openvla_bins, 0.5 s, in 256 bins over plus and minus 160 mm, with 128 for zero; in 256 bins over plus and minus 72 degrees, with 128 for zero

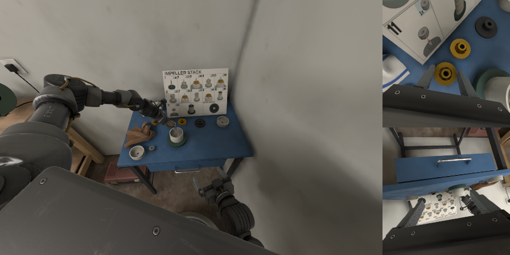R 73 214 583, -34 -32 88, -92 29 -25, 110. L -143 -40 851, 46 31 83, 54 64 -54, 54. Base. Head 18 50. Camera 1454, 0 -64 -77

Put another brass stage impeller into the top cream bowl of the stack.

128 128 128 128 128 128 255 128 129 129 128 128 128 83 128 128 128 128 128
